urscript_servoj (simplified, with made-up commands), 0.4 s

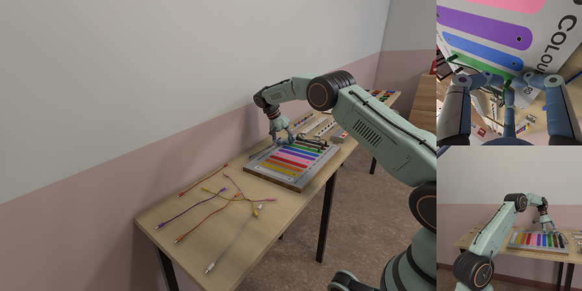R joints 22 43 55 -18 86 2, 502 -307 34, -37 -28 -89, 89 -38 -25, 19, tips 0 -19 133, 12 7 131, -16 10 133. Torso joints 87. Base. Camera 53 584 495, 66 -62 -42, -72 -69 -9
servoj([0.3877, 0.7440, 0.9522, -0.3212, 1.4946, 0.0280])
rq_move(221)
set_thumb([0.000, -0.019, 0.133])
set_index([0.012, 0.007, 0.131])
set_middle([-0.016, 0.010, 0.133])
set_torso([0.087])
set_base([0.000, 0.000, 0.0000])

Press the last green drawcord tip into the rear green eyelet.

servoj([0.4314, 0.7111, 0.9906, -0.2141, 1.4430, 0.1469])
rq_move(216)
set_index([0.017, 0.010, 0.133])
